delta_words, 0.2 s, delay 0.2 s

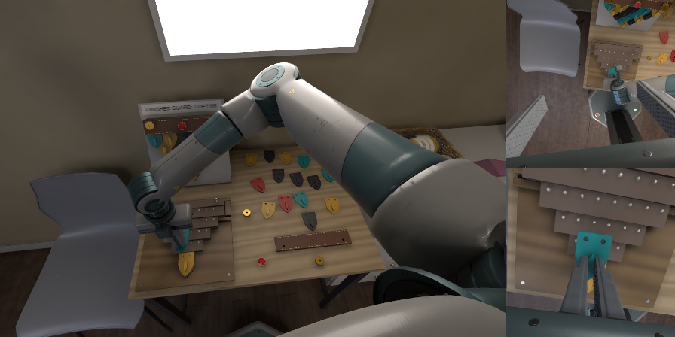R -217 682 287, 1 100 1, 99 -1 14, 9. L -361 79 376, 0 100 0, 93 0 37, 128. Base. Head -21 50. Camera 769, 0 77 64, 100 0 0

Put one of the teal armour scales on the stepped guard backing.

R left 15 down 33 near 19 cw 1 close 9 L right 0 tipaway 0 B500500500
